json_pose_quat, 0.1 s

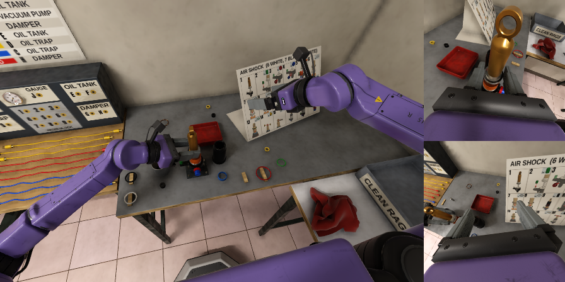R 517 -267 288, 71 34 -62, 43 -90 0, 94. L 480 -32 145, 22 -87 -44, -97 -24 -1, 42. Base. Camera 123 -17 651, 59 -13 -80, -22 -98 0
{"right": {"position": [0.517, -0.267, 0.288], "rotation": [0.097, -0.877, -0.195, -0.428], "gripper": 0.094}, "left": {"position": [0.480, -0.032, 0.145], "rotation": [0.324, 0.668, -0.526, 0.416], "gripper": 0.042}, "base": [0.000, 0.000, 0.000]}

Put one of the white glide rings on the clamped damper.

{"right": {"position": [0.517, -0.266, 0.288]}, "left": {"position": [0.480, -0.031, 0.145], "rotation": [0.323, 0.668, -0.526, 0.415], "gripper": 0.036}, "base": [0.000, 0.000, 0.001]}
